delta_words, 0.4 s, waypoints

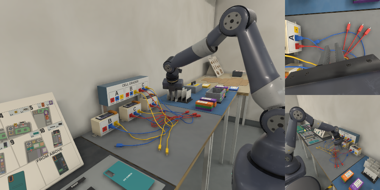R 182 285 921, 15 91 39, 93 1 -37, 17. Base. Camera 410, -1 28 96, 100 4 0

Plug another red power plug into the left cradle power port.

R right 71 down 25 near 2 cw 25 B500500500
